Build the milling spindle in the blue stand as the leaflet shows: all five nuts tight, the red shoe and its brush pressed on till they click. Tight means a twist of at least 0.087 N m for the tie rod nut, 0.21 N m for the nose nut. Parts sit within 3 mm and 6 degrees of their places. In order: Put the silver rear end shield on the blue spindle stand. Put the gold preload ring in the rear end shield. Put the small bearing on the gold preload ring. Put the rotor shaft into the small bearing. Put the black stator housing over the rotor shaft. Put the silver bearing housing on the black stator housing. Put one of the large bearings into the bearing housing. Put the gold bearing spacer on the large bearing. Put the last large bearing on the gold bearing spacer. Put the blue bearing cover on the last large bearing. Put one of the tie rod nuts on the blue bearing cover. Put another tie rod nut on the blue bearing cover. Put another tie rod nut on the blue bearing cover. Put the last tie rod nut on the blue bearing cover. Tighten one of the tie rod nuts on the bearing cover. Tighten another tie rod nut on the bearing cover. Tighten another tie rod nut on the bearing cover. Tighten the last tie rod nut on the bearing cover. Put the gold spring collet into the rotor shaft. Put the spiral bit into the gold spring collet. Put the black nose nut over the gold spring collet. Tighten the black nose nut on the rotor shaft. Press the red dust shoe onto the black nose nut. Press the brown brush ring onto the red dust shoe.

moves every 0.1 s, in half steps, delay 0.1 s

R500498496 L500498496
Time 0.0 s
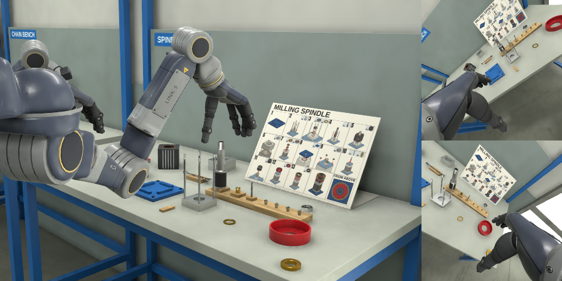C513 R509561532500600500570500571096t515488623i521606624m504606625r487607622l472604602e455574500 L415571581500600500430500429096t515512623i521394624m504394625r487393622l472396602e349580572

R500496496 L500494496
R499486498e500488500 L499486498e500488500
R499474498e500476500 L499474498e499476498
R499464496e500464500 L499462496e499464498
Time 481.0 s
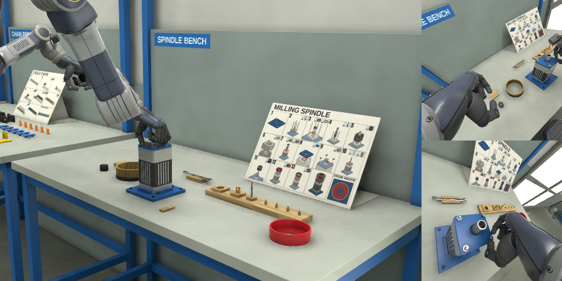C513 R458594628500600499598500520003t517533607i518560608m506543573r490540565l479539559e445549545 L386558693518594471414501449009t518470606i518436608m506457574r490460566l479461559e318542635

R501498497502396499500i500495500e486524407
R502498499502400499500t500499500i500499500
R502500499502428499500t500502498i501495497m500500499r500500498l500500499
R499502498502464499500t501506496i502491494m500500497r500500497l501500497
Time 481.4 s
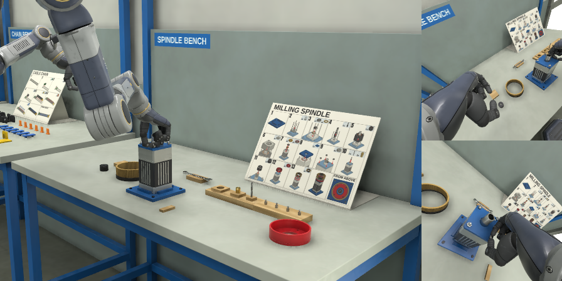C513 R458594629500600500563500577000t518535606i518558608m506543574r490540566l478539560e442552529 L386558693518594471414501449009t518470606i518436608m506457574r490460566l479461559e318542635

R499504498501490502500t501505497i502493496
R499504496501504502500t501506497i502492496m500500497r500500497
R499502496500524500500t500507497m500500497r500500497l500500498
R497502497498548501500i501491496m500500497l500500498
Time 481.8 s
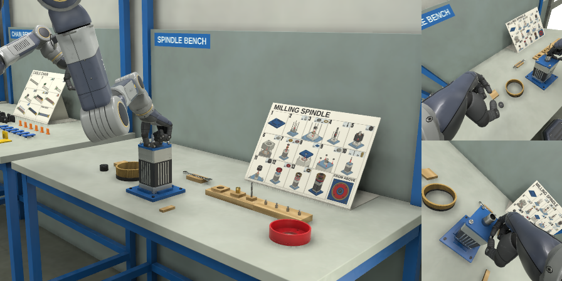C513 R458594629500600501562499578000t518536605i519557608m506543571r490540563l479539557e442553529 L386558693518594471414501449009t518470606i518436608m506457574r490460566l479461559e318542635

R496504495498572501500t501508496i501490495m500500497r500500497l500500498
R496504495498592501500t502509496m500500497l500501498e522482577
R496504495500604500500
R497504497500608500500t503510495i502489494m500500497r500501498l500501498
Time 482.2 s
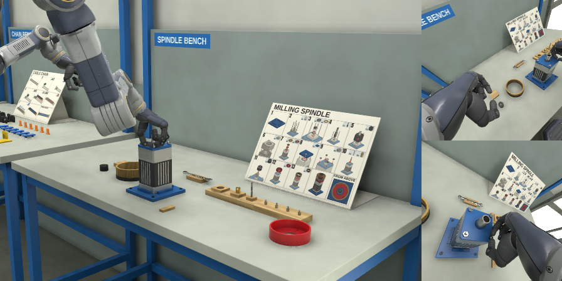C513 R458594629500600500594500533000t516536605i519557608m506544567r490540560l479540554e444551539 L386558693518594471414501449009t518470606i518436608m506457574r490460566l479461559e318542635

R497504497500608500500
R497504499498608501500t503511494i500488493m500501498r500501498l500501498
R498502501498608501500
R499502503500606500500t504510496m500501499e479446593
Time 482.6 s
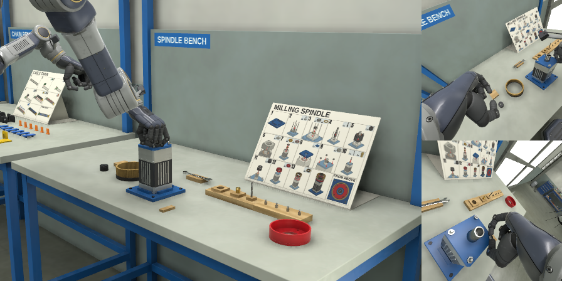C513 R457594628500600500585500447000t515536605i526554607m506544564r491541557l478541552e441542565 L386558693518594471414501449009t518470606i518436608m506457574r490460566l479461559e318542635

R498502501500578500500t503505498i495493496
R500500500500540500500t501500500i499501501m500499501r500500501l500499501
R499500496498512501500t501498500i501503501m500499501
R499498496500496500500t501497500i502504500
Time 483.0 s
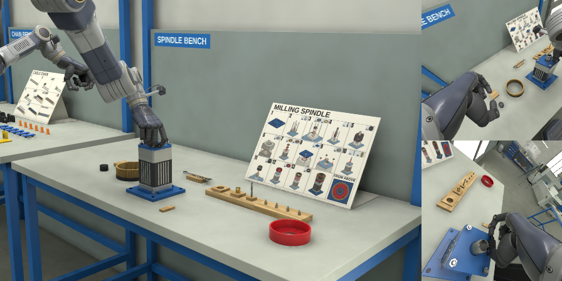C513 R457594629500600500560500420000t515536605i525555607m506544564r491541558l478541553e439536573 L387558693518594471414501449009t518470606i518436608m506457574r490460566l479461559e318542635

R499496496500478500500t500496501i501504500
R500496496500456500500t500497500i499505500m500500502r500500501l500500501
R502498495500430500500t501499501i496504501m500500505r500499504l500500502
R502500495500408500500t502500501i494503501m500500506
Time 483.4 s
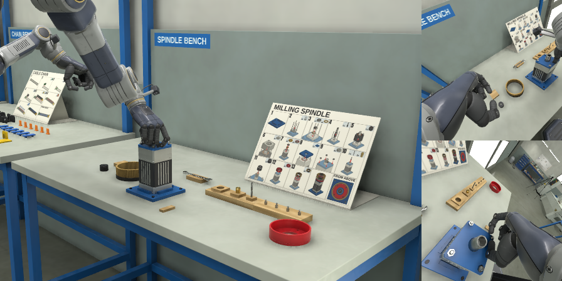C513 R457594629500600500583500444006t515532605i525561607m506544566r491541559l478541554e441541566 L386558693518594471414501449009t518470606i518436608m506457574r490460566l479461559e318542635

R502500495500396500500t502500501i494502501m500500506r500499503
R500498496500394500500t501501500i495499500m500500505r499500505l501499505e521536402
R500498496502394499500t501505500i498495500m500500504
R501500497502394499500l501499504
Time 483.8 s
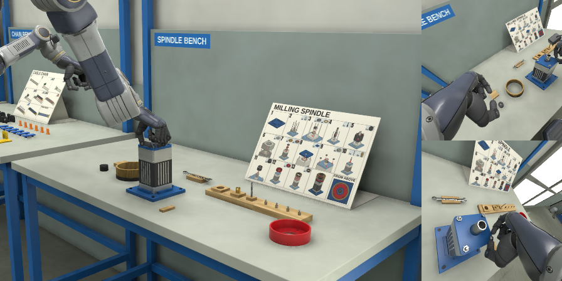C513 R458594628499600500600501510006t517532606i518562608m506543573r490540564l478540557e445547551 L386558693518594471414501449009t518470606i518436608m506457574r490460566l479461559e318542635

R502500499500394500500i500495500e486520407
R502502499500396500500i500499499
R502502499502426499500t500500499i501496498m500500499r500500499
R501500497504468499500t501504496i502492495m500500497r500500497l500500498
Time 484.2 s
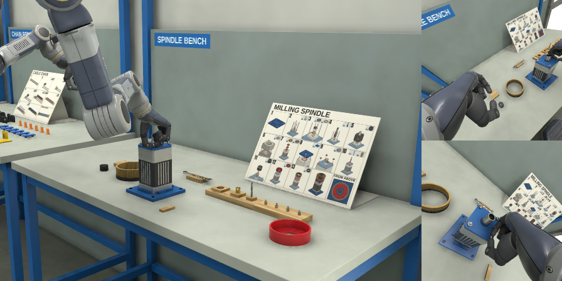C513 R458594629500600499565501576000t518536607i518558608m507543574r490540566l479539559e442552531 L386558693518594471414501449009t518470606i518436608m506457574r490460566l479461559e318541635

R501500497502492499500t501509494i502488493
Rm500500497r500500497l501500497
Rt501511495i502488494m500500497r500500497
R499502496501526502500m500500497l501501498
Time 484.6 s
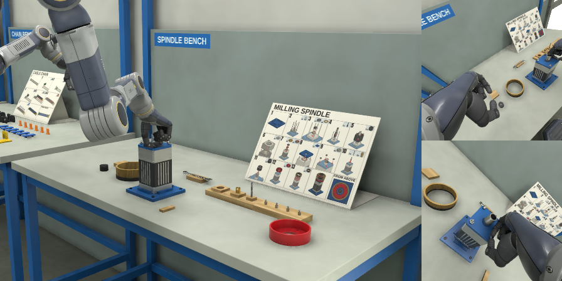C513 R458594629500600500559499581000t518536605i519556608m507544570r490540563l479539557e441553528 L386558693518594471414501449009t518470606i518436608m506457574r490460566l479461559e318541635

R496504495499566503500t501511494m500500497r500500497l500500498e515494541
R494504496498590501500t502512494m500500497l500500498
R495504498499598498500m500500497r500501497l500500498
R497504497499600498500
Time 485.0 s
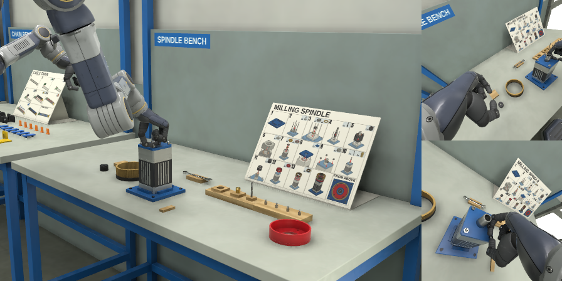C513 R458594628500600500594500535000t515537605i527554608m507544567r490540560l479540554e444550541 L386558693518594471414501449009t518470606i518436608m506457574r490460566l479461559e318542635

R497504499500600500500t505511494i494490493m500500497r500501497l500501498
R499504498498600501500e495462600
R499502498498598501500
R499500498500598500500t506510495i497489493m500501499r500501499l500501499
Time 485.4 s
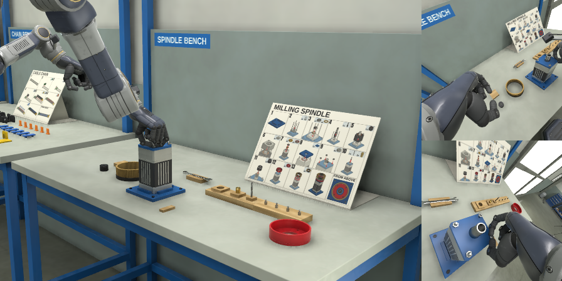C513 R457594629500600500596500471000t515537605i524555607m507544564r490541557l478541552e444545556 L386558693518594471414501449009t518470606i518436608m506457574r490460566l479461559e318542635

R499500498500600500500
R499500496498576501500t503505498i499494497
R496500495498540501500t499500500i503499500m500499501r500499500l500499501
Rt498499500i503501500
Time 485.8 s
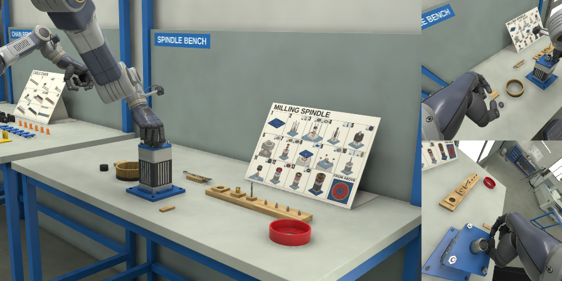C513 R457594629500600500562500422000t517536605i521555608m507544563r490542557l478541551e439537572 L386558693518594471414501449009t518470606i518436608m506457574r490460566l479461559e318542635

R499498496500498500500t498497500i502502499
R500498496500478500500t499496500i501503499
R501498497500456500500i501505500m500500501r500500501
R500498496500432500500t501498501i498505501m500500505r500500502l501500502e521530447
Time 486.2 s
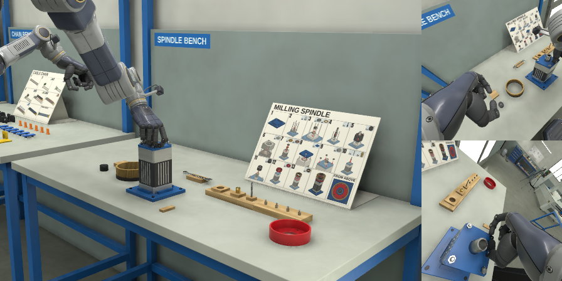C513 R457594629500600500572500431004t515532605i524559607m507543564r490540557l478540552e439538570 L386558693518594471414501449009t518470606i518436608m506457574r490460566l479461559e318542635

R502498495502410499500t502499501i496504500m500500506r500501505l501498503
R502500495502398499500i496502500m500500506r500500504l501499505
R502498495500396500500t501500501i496500500m500500506r500500507
R501498497500396500500t501504501i498496500l500500504e513532403
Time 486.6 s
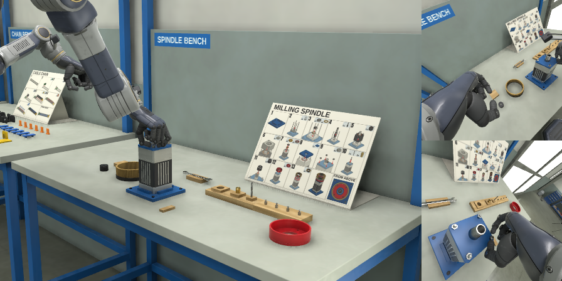C513 R457594629500600500599500487007t517531606i520563608m507543571r490541562l479539556e443545557 L386558693518594471414501449009t518470606i518436608m506457574r490460566l479461559e318542635

R501500497500396500500
R501500497500398500500t500504500i499495500
R502500499502400499500t500503500i500495500e483516421
R502500499502420499500i499500500
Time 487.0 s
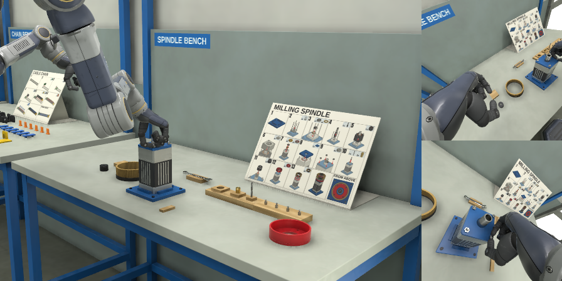C513 R458594629499600499580501560001t518535606i518559608m507543574r490541566l478539559e443552536 L386558693518594471414501449009t518470606i518436608m506457574r490460566l479461559e318542635

R501502497502456499500t500497500i500499500
Rt500501498i501496498m500500499r500500499l501500499
R501504497500502500500i501495498m500500498r500500498l501501498
R499502496500520500500t500503498i501495498m500500497r500500497
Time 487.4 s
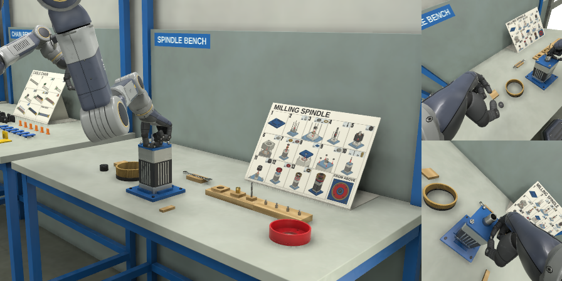C513 R458594629500600500560500580000t518535606i519557608m507543573r490541565l479539559e442553529 L386558693518594471414501449009t518470606i518436608m506457574r490460566l479461559e318542635

R498502494500542500500t501504499i501495498m500500497r500500497l500500498
R498502494501566502500i501494497m500500497r500500497l500500498
R498502494499588503500t501505498l500500498
R497502497498602501500i501493497m500501498r500501498l500501498
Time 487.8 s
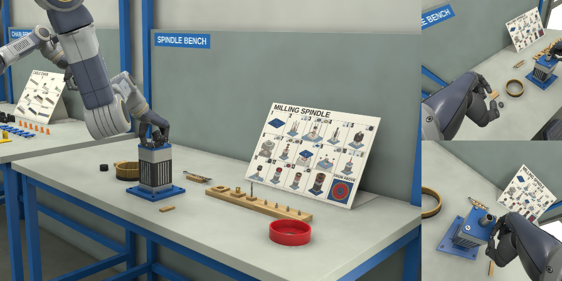C513 R458594629499600500585500553000t517536605i519557608m507543570r490541562l479539556e442552533 L386558693518594471414501449009t518470606i518436608m506457574r490460566l479461559e318542635

R497500499499606498500t501506498i501493497m500501498r500501498e512466607
R497500499499606498500i501493497m500501498l500501498
R497500499500606500500t502507497i501492496m500500498r499501498
R497500499500606500500
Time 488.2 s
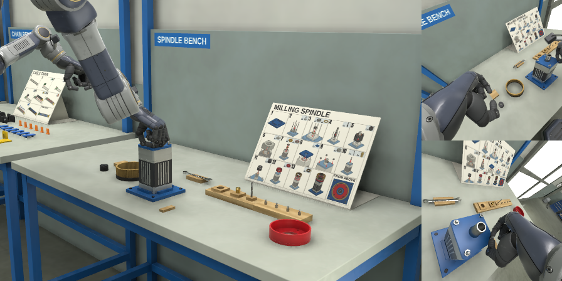C513 R457594628500600501595500468000t517536605i519555607m507544567r490542560l478541554e443544559 L386558693518594471414501449009t518470606i518436608m506457574r490460566l479461559e318541635

R497500499498606501500t503509496i502491496m500500498r500501498l500500499
R496498500498586501500t501505498i501496498m500500499r500500499
R497498499500546500500t500500501i500501500m500500501r500500501l500500501
Rt500498500i499502500l500500501
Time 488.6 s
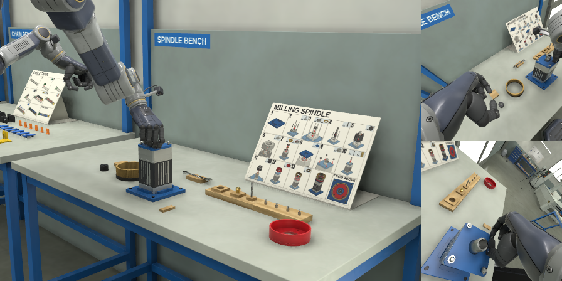C513 R457594629501600500561500421000t516536606i519556608m507544566r490542558l478541553e438536573 L386559693518594471414501449009t518470606i518436608m506457574r490460566l479461559e318541635

R499496496501500502500t500496501i499503500
R499496496501482502500t500495501i499503500
R500496496500460500500t500497500
R502498495500434500500t500500499e521528454
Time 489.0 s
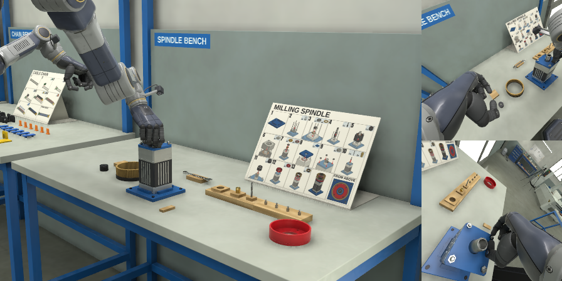C513 R457594629500600500568500427005t516532606i518559608m507544567r490542560l478541554e439537572 L386558693518594471414501449009t518470606i518436608m506457574r490460566l479461559e318542635

R503500497500412500500t501500500i500503500m500500503r500500502l500500502
R502500495500398500500m500500505
R502500495502394499500m499500505
R501498497502394499500t501505500i501495500m499500505r500498505l501498504e513534399
